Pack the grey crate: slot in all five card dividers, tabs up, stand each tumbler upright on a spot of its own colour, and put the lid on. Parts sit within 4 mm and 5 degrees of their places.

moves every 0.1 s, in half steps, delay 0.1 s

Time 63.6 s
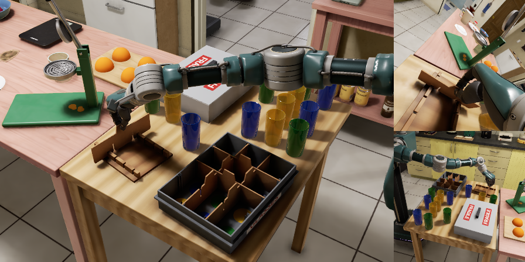C539 R445691490494600506427491567000t514540623i517552625m506552624r490540562l479538555e550638477

R504454496
R508438491500494500500e505468518
R517438483501488499500
R531442471501478499500
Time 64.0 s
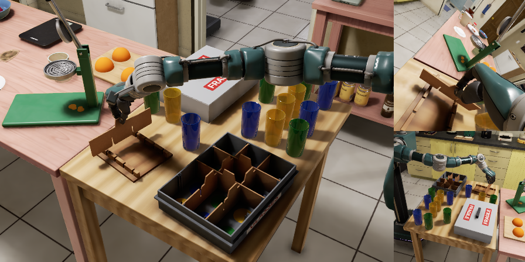C539 R445683489494600506426491566000t515540623i517552625m506552624r490540562l479538555e551634480

R544454457501470499500
R551466452501464499500
R554474449501462499500
R553480448501460499500e542500546
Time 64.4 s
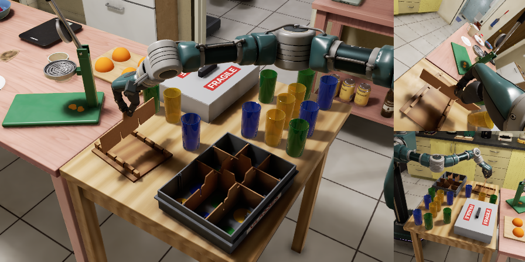C539 R453673482494600506414491550000t515540623i517552625m506552624r490540562l479538555e558631491

R551486447501460499500e538498539
R551488447501462499500e535498533
R553490448500462497500
R551492449500462497500
